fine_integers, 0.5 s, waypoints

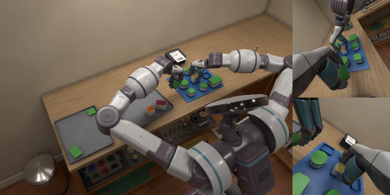R 681 -292 60, 0 1 -100, 100 -6 0, 30, tips 22 33 153, 34 83 155, 9 83 154. L 668 -101 119, 0 0 -100, -29 96 0, 55, tips 22 -19 153, 34 -95 154, 9 -94 155. Base. Camera -148 640 1248, 55 -35 -76, -55 -84 -1
68102,-29247,6046,-22853,-21500,-87,2964,2155,3266,15281,3401,8258,15479,875,8282,15423,66822,-10058,11879,4583,-31055,-12,5502,2155,-1922,15324,3410,-9525,15434,942,-9402,15453,0,0,0

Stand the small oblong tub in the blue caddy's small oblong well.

68053,-29287,4746,-22855,-21502,-111,1498,2387,5791,14504,3234,6864,15119,833,7086,14973,66801,-10079,11902,4580,-31058,-13,4060,2167,-2459,15245,3387,-9295,15416,937,-9143,15370,-3,-11,-3
